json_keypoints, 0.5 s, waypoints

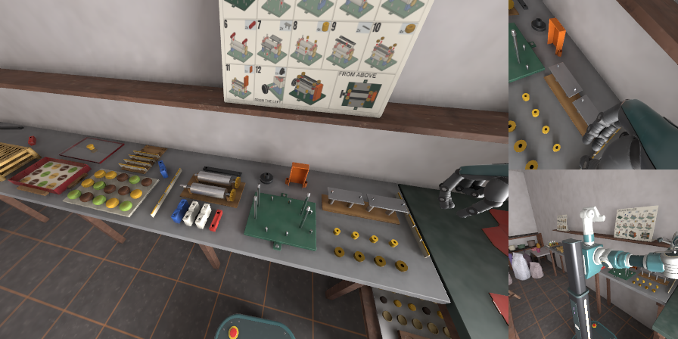R 402 -410 206, -27 5 -96, 90 36 -24, 12, tips 15 33 124, 24 61 125, 6 61 125, -10 40 66, -22 39 60. Base. Head 9 46. Camera 131 6 542, 69 11 -72, 15 -99 0
{"arm": {"points": [434.6, -416.3, 321.3, 387.4, -416.2, 209.8, 416.6, -404.6, 202.1], "thumb": [15.0, 33.3, 124.2], "index": [23.9, 60.6, 125.4], "middle": [6.0, 60.6, 124.9], "ring": [-10.0, 40.1, 66.0], "little": [-21.7, 39.4, 59.5]}, "base": [0.0, 0.0, 0.000], "head": [0.149, 0.799]}

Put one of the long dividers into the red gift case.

{"arm": {"points": [430.3, -466.9, 228.0, 388.4, -465.5, 114.4, 407.9, -439.2, 112.3], "thumb": [15.1, 33.1, 124.2], "index": [23.5, 61.2, 125.6], "middle": [6.0, 60.7, 125.0], "ring": [-10.1, 40.3, 65.9], "little": [-20.8, 39.4, 59.0]}, "base": [0.0, 0.2, 0.000]}
